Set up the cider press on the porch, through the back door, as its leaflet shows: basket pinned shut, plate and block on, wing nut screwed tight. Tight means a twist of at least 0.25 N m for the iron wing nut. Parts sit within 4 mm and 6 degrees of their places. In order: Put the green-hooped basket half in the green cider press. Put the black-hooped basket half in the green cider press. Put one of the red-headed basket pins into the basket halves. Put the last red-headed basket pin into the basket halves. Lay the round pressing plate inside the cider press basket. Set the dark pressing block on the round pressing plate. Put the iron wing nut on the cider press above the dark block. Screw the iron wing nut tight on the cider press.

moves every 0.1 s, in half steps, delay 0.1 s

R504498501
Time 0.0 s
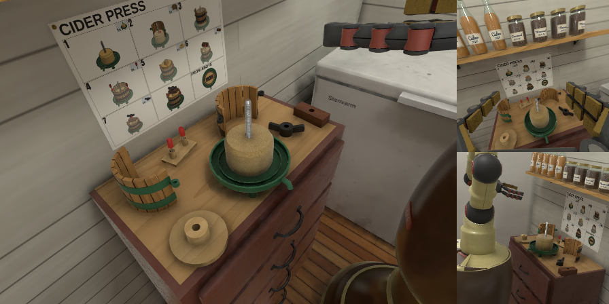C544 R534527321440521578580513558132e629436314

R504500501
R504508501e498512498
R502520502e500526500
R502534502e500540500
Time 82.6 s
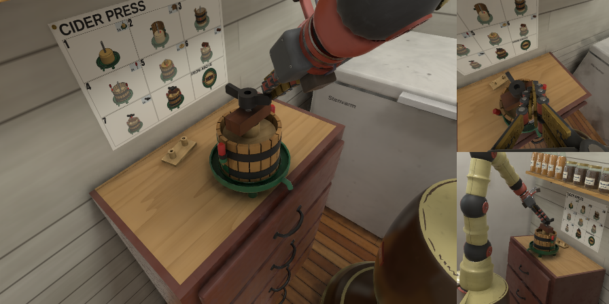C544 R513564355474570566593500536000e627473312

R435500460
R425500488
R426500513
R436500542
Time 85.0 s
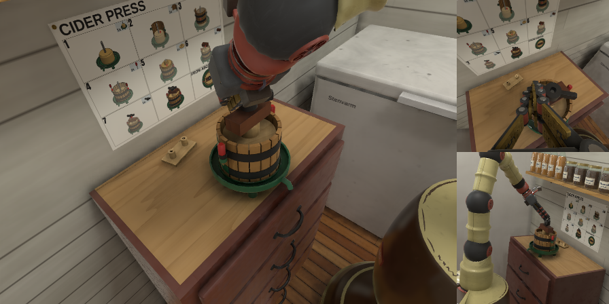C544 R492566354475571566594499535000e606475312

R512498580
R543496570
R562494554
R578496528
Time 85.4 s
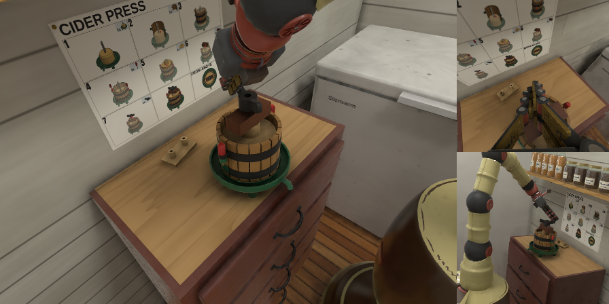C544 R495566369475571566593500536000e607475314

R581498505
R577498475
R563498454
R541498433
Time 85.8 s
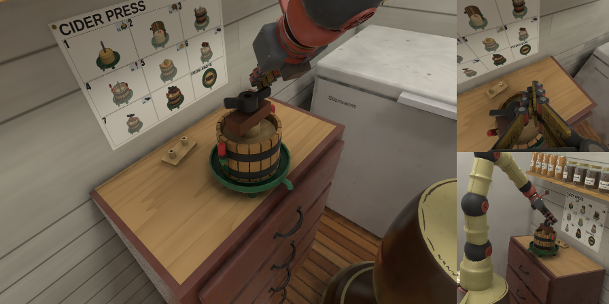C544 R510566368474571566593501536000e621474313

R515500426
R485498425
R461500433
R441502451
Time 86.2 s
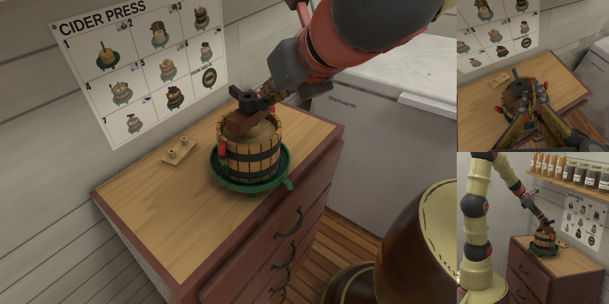C544 R512566354474570566593500536000e625474312

R428500473
R424498503
R428498530
R445500556
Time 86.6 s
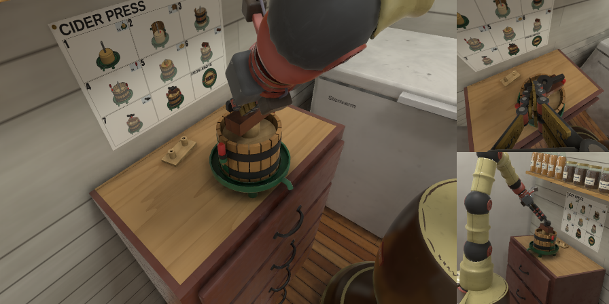C544 R497567349475571566594499535000e611475311

R467498571
R496498579
R521496578
R547496567
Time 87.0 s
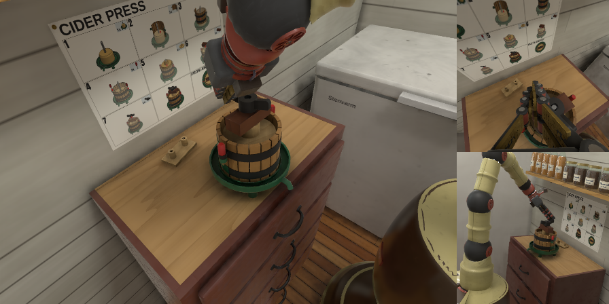C544 R491567363475571566593500536000e604476313

R566496548
R579496523
R580498496
R572498468
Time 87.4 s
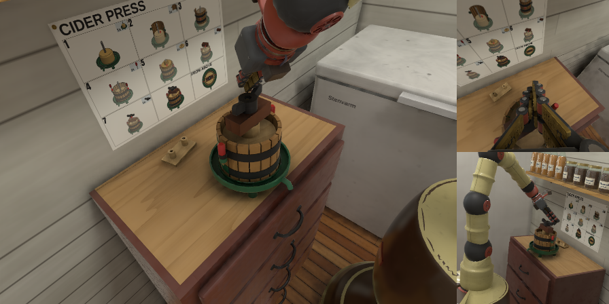C544 R504567371474571566593500536000e614475314

R556498446
R531498439
R510500443
R495500454
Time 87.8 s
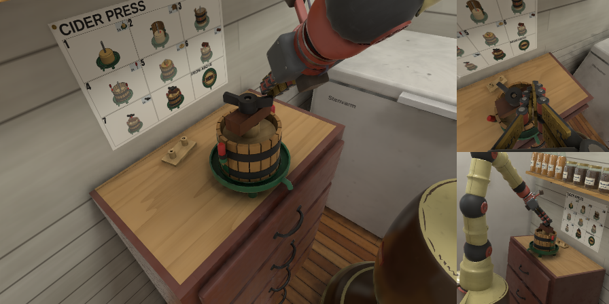C544 R513567361474570566593501536000e625474312

R490500467
R495498483
R499498494
hold
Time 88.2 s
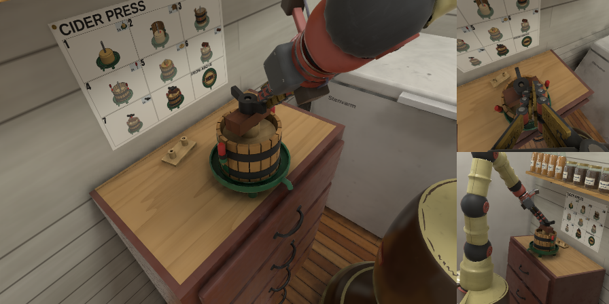C544 R512568355475571566593500536000e624474312

hold
R503478505
R503460507500500500540
R499450506504498503540
R493458503509498504540
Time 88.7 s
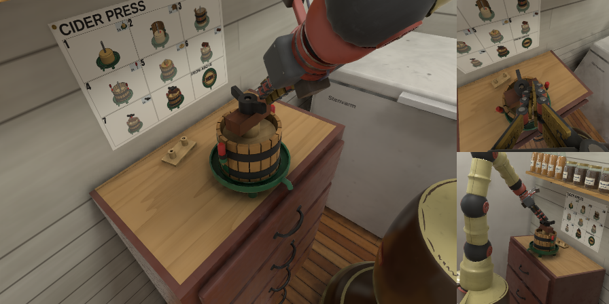C544 R512564355475571566593500536000e625474312

R484470499513498505540
R477482495515498505540
R475492495517496508540
R478498496517496508540
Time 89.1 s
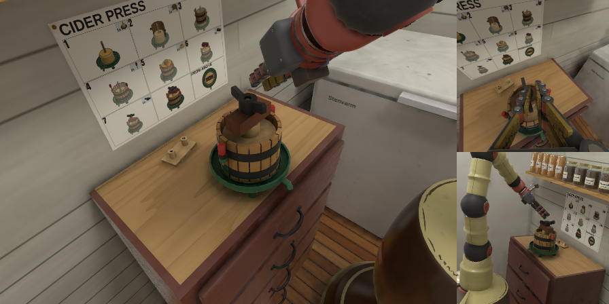C544 R508558355472565571593500537014e624474312

R487510501511498506537
R492522507
R496530511
R498532512
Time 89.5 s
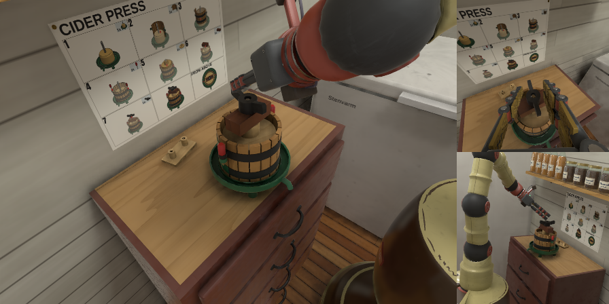C544 R505560355468558575592500539050e620475312

R498530510
R500526508
R503514507
hold
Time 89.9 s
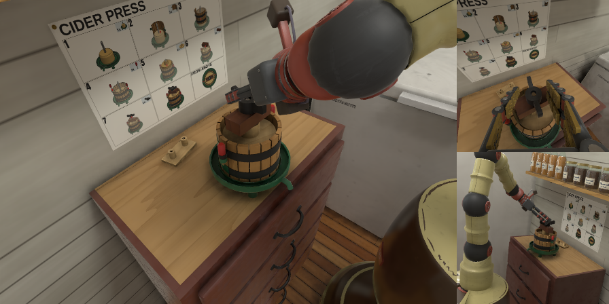C544 R504567357468558575592500539060e616475312

hold
R502498500500500500464
R502498500
hold
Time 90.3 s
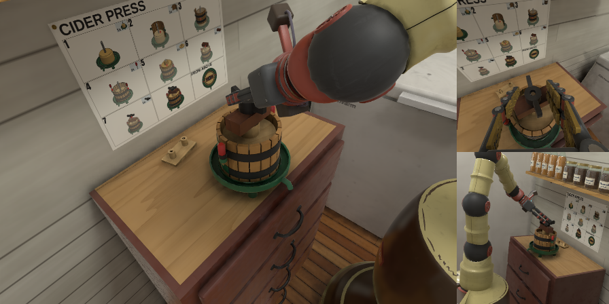C544 R504568357468558575592501539060e616475312

hold
hold
hold
hold
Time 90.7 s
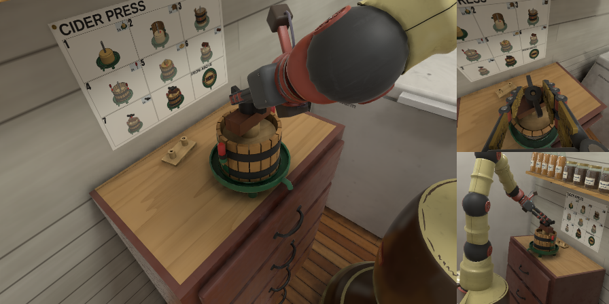C544 R504568357468558575592500539039e616475312

hold
hold
hold
hold
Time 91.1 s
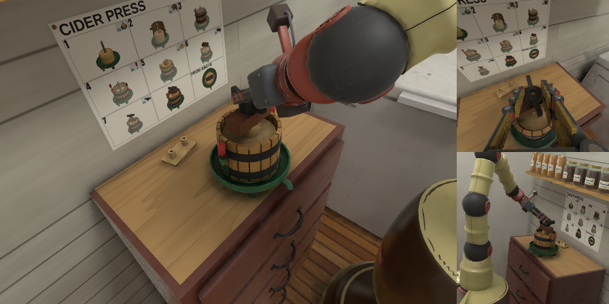C544 R504568357468558575592500539036e616475312

hold
R502496500500510500500
R500496500500520500500
R500496500500528500500
R500496500502528500500
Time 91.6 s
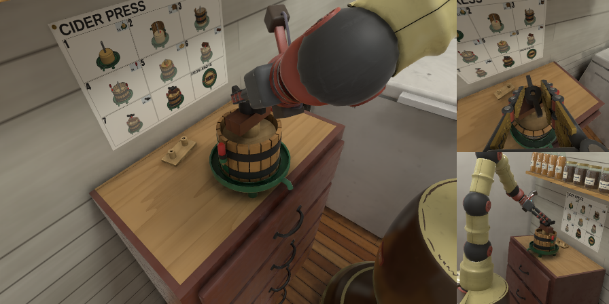C544 R504568357473558577595500532036e612476311

R500496500502530500500
R500496500502530500500
R500496500500530502500
R500496500500530502500
